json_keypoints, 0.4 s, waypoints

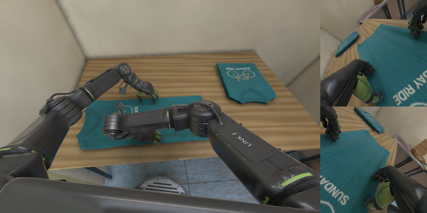R 333 91 31, 0 0 -100, 29 -96 0, 63, tips 15 8 124, 21 85 125, 4 86 125, -13 86 122, -28 89 109. L 549 126 34, -1 0 -100, -5 100 0, 63, tips 15 -8 124, 21 -86 125, 4 -86 125, -13 -86 121, -27 -88 109. Base. Head 6 54. Camera 96 10 628, 58 6 -82, 10 -100 0
{"right": {"points": [332.4, 90.7, 151.0, 320.5, 130.5, 30.9, 344.9, 51.1, 31.0], "thumb": [15.4, 7.7, 124.1], "index": [21.1, 85.5, 125.2], "middle": [4.2, 85.8, 125.0], "ring": [-12.8, 86.3, 121.6], "little": [-27.9, 88.8, 109.4]}, "left": {"points": [550.8, 125.9, 153.5, 547.1, 167.6, 33.6, 551.5, 84.7, 33.4], "thumb": [15.2, -7.8, 124.3], "index": [21.1, -85.6, 125.1], "middle": [3.7, -85.8, 125.1], "ring": [-12.6, -86.1, 121.5], "little": [-27.5, -88.3, 109.2]}, "base": [0.0, 0.0, 0.000], "head": [0.098, 0.950]}

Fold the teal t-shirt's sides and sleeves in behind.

{"right": {"points": [332.4, 91.3, 141.6, 320.6, 131.2, 21.6, 345.0, 51.8, 21.6], "thumb": [15.5, 7.8, 124.2], "index": [21.1, 85.7, 125.1], "middle": [4.3, 86.0, 125.1], "ring": [-12.8, 86.5, 121.6], "little": [-28.1, 89.9, 109.4]}, "left": {"points": [551.4, 125.4, 141.0, 547.7, 167.3, 21.1, 552.1, 84.1, 20.9], "thumb": [15.2, -7.6, 124.3], "index": [21.0, -85.8, 125.1], "middle": [3.8, -86.0, 125.1], "ring": [-12.6, -86.3, 121.5], "little": [-27.4, -88.3, 109.2]}, "base": [0.0, -0.1, 0.000]}
